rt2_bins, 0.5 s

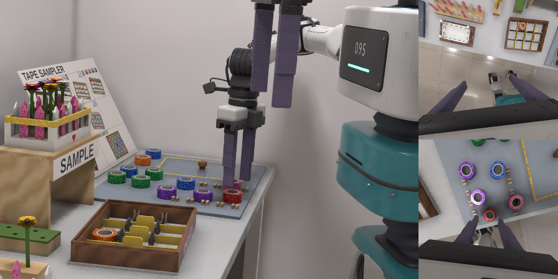R 280 -319 66, 0 1 -100, -69 -72 -1, 57. L 345 187 337, 0 0 -100, 0 -100 0, 128. Camera 557 1064 458, -15 -97 -21, -99 14 6

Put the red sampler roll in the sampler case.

0 127 127 122 128 128 128 141 128 128 128 128 128 128 0
